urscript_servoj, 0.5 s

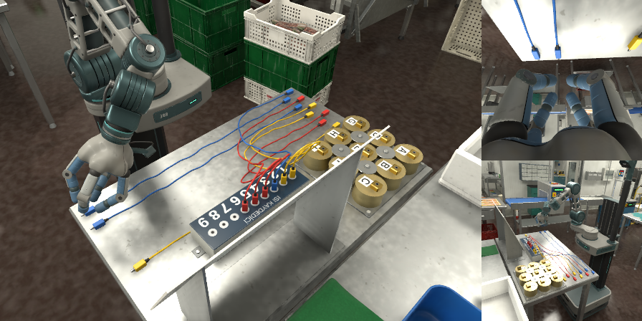R joints 69 -72 12 123 48 38 19, 417 -347 100, -2 -59 -81, 67 -61 42, 31, tips 0 -25 157, 25 0 158, 0 25 157, -25 0 157. Torso joints 560. Base. Camera 1009 -427 717, -53 46 -71, 66 75 -1
servoj([1.2036, -1.2623, 0.2124, 2.1415, 0.8362, 0.6620, 0.3263])
rq_move(206)
set_thumb([0.000, -0.025, 0.157])
set_index([0.025, 0.000, 0.158])
set_middle([0.000, 0.025, 0.157])
set_ring([-0.025, 0.000, 0.157])
set_torso([0.560])
set_base([0.000, 0.000, 0.0000])

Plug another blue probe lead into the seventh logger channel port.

servoj([1.2200, -1.2629, 0.2829, 2.1945, 0.7824, 0.5642, 0.4036])
set_thumb([0.000, -0.025, 0.158])
set_middle([0.000, 0.024, 0.157])
set_base([0.000, 0.000, -0.0001])
